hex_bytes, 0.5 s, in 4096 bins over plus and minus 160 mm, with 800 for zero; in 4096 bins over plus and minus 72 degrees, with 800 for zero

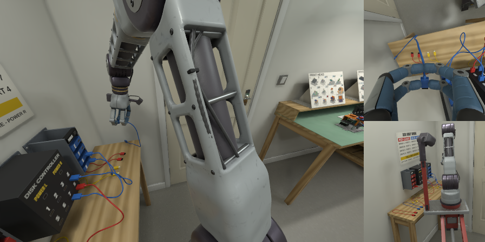R -280 316 511, -19 98 -1, 7 0 -100, 0, tips 18 -7 130, 18 5 130, -18 14 130, -18 -14 130. Base. Camera 1414, 0 51 86, 100 0 0

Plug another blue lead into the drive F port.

6DAB3BA397DE85F70FFFD80480E7FE8008008008007EF7F880080C7F6800800800
